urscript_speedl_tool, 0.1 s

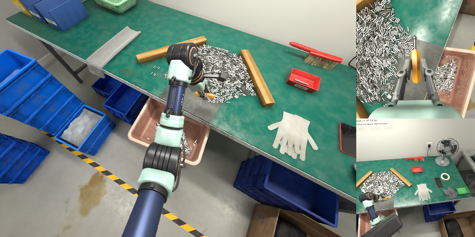R 118 485 355, 45 89 9, -18 19 -96, 21. Base. Camera 590, 0 90 44, 100 0 0

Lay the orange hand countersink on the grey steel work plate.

speedl(in_tool([-0.019, -0.003, -0.005, 0.00, 0.00, 0.00]), a=5)
rq_move(255)
set_base([0.000, 0.000, 0.00])
